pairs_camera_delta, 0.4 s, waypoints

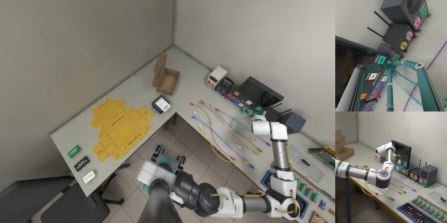R 674 26 849, 56 -23 79, -47 70 54, 11, tips 0 -7 196, 14 3 198, -14 3 198. Base. Camera 927, -1 -37 -93

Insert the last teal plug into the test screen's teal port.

position x=+0 y=-8 z=+4 rotation rx=+0.1 ry=-0.1 rz=-0.5 grip=-11 thumb thumb_x=+0 thumb_y=+0 thumb_z=+0 index index_x=-11 index_y=-2 index_z=-3 middle middle_x=+12 middle_y=-1 middle_z=-3
